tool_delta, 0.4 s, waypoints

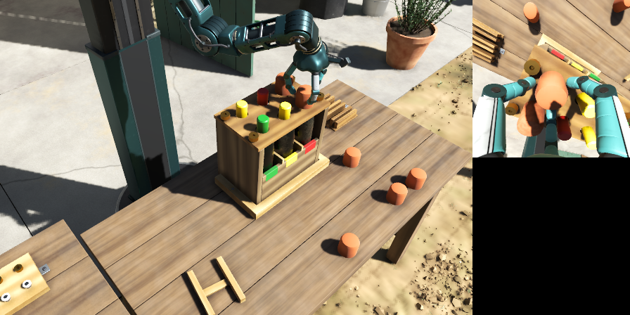R 205 721 967, 0 100 0, -75 0 -66, 59, tips 0 -38 152, 33 19 152, -33 19 152. Base. Camera 1037, 0 72 70, 100 0 0

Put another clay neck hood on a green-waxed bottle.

R500500471500500500504t500497500i503502500m497502500 B500500500
